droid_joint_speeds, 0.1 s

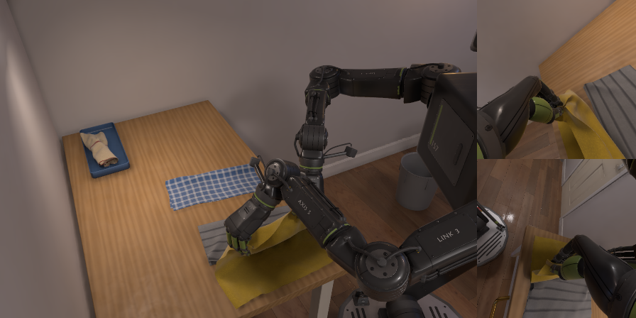R joints 79 31 -90 109 80 -62 -14, 403 -17 888, 9 -19 -98, 1 98 -19, 0, tips 14 40 125, 18 53 126, 5 51 126, -13 47 121, -28 49 110. L joints 69 19 -71 84 32 -94 82, 592 90 905, -1 -1 -100, -90 -44 1, 0, tips 14 -37 124, 20 -50 125, 4 -48 125, -13 -48 122, -28 -49 110. Torso joints 411. Base. Camera 572 751 1672, 2 -80 -60, -100 0 -4

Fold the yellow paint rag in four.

[-0.05, 0.16, 0.04, 0.04, 0.03, 0.08, -0.14, 1.00, 0.000, 0.000, 0.000, 0.000, 0.000, 0.000, 0.000, 0.000, 0.000, 0.000, 0.000, 0.000, 0.000, 0.000, 0.000, 0.03, -0.19, -0.01, -0.21, -0.03, 0.02, -0.01, 1.00, 0.000, 0.000, 0.000, 0.000, 0.000, 0.000, 0.000, 0.000, 0.000, 0.000, 0.000, 0.000, 0.000, 0.000, 0.000, 0.000, 0.000, 0.000, 0.00]
